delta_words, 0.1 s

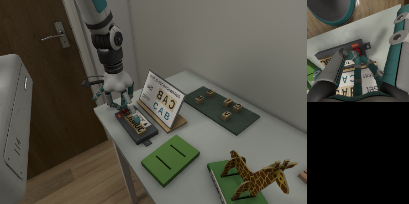R -144 423 534, 0 100 0, 62 0 78, 3, tips 0 -11 145, 111 -37 130, 8 11 146, -3 3 146, -112 -37 130. Base. Camera 482, -4 61 79, 100 7 0

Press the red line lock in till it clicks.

R up 23 near 4 tipaway 0 open 29t500481502i500501500m510514501r487520501 B500500500
